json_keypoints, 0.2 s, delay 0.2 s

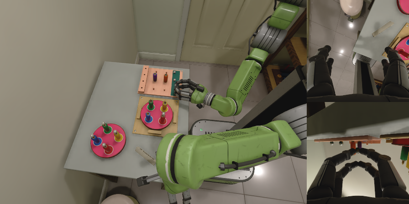R 406 -94 44, 85 -49 -21, 50 87 0, 8, tips 18 -12 146, 18 12 146, -18 7 143, -18 -6 144. L 426 331 164, -1 0 -100, 37 -93 0, 126, tips 18 74 147, 18 -74 147, -18 -74 147, -18 74 147. Base. Camera 468 393 696, 6 -51 -86, -99 -11 -1
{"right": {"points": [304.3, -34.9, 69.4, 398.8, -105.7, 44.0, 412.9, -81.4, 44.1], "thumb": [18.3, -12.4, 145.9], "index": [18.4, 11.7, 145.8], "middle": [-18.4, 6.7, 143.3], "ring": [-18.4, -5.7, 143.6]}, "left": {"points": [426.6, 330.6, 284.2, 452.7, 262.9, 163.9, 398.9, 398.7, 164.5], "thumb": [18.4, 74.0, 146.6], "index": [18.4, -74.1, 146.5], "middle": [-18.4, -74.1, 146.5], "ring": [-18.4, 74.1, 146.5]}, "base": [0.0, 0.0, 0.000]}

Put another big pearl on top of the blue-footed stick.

{"right": {"points": [302.8, -34.5, 55.7, 400.1, -102.5, 35.5, 410.1, -85.2, 35.4], "thumb": [18.3, -4.8, 143.1], "index": [18.4, 0.4, 141.5], "middle": [-18.4, 1.7, 141.3], "ring": [-18.4, -0.7, 141.5]}, "left": {"points": [426.6, 330.5, 284.3, 452.7, 262.7, 164.0, 399.0, 398.6, 164.6]}, "base": [0.1, 0.0, 0.000]}
